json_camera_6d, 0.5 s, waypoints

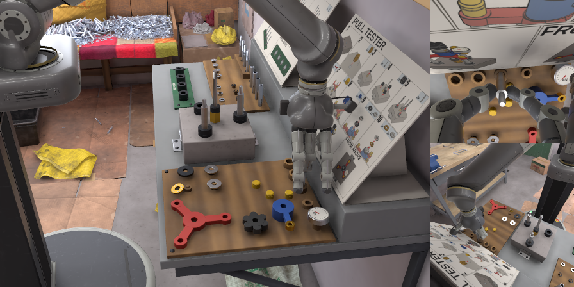R 205 39 1083, 0 86 51, 1 51 -86, 12, tips 0 -20 176, 30 108 170, 0 16 178, -30 109 169. Camera 716, 0 -84 -55
{"arm": {"position": [0.205, 0.039, 1.083], "rotation": [1.000, -0.001, 0.009, 0.009, 0.507, -0.862], "gripper": 0.012, "thumb": [0.000, -0.020, 0.176], "index": [0.030, 0.108, 0.170], "middle": [0.000, 0.016, 0.178], "ring": [-0.030, 0.109, 0.169]}}

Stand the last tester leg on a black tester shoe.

{"arm": {"position": [0.168, -0.060, 1.118], "rotation": [0.917, -0.217, 0.335, 0.399, 0.460, -0.793], "gripper": 0.000, "thumb": [0.000, -0.011, 0.172], "index": [0.030, 0.101, 0.174], "middle": [0.000, 0.002, 0.172], "ring": [-0.030, 0.098, 0.175]}}
